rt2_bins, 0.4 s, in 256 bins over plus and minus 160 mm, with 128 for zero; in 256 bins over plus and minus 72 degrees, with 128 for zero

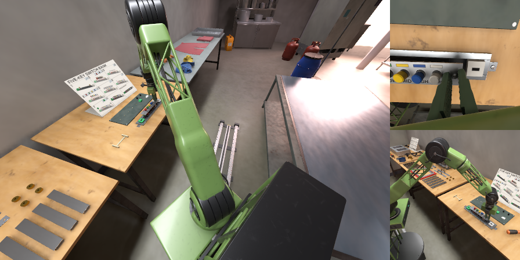R 893 -233 45, 0 0 -100, 73 -68 0, 14. Base. Camera -1 141 676, 50 -46 -74, -68 -74 0

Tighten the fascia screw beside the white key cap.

0 128 128 128 127 128 190 221 128 128 128
